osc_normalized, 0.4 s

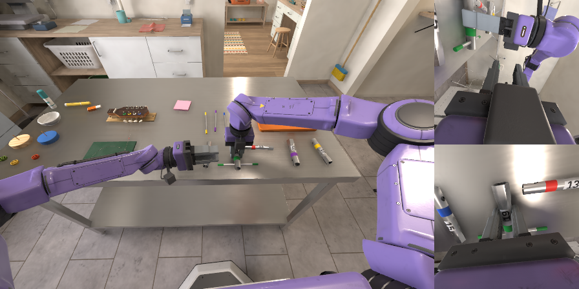R 516 -120 16, 0 0 -100, -7 -100 0, 23. L 454 -31 104, 0 -100 0, 0 0 100, 30. Camera 128 -7 521, 66 -6 -75, -10 -100 0

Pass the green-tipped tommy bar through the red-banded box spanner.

[-0.005, -0.006, 0.119, -0.001, 0.000, -0.027, 0.99, 0.000, 0.000, 0.000, 0.000, 0.000, 0.000, 0.36]
